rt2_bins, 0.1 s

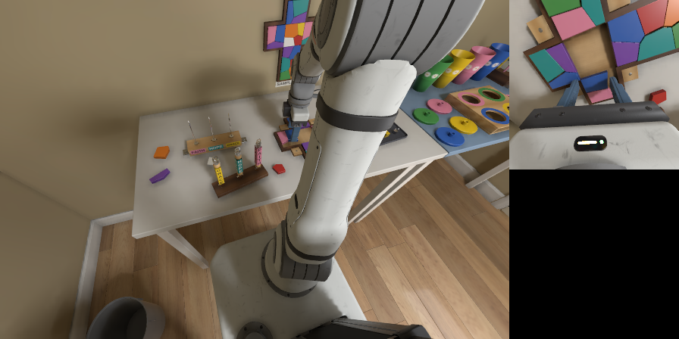R 436 -155 31, 0 0 -100, -96 28 0, 58. Camera -8 128 527, 54 -18 -82, -31 -95 0

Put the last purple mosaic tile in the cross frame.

0 128 135 136 128 128 132 169
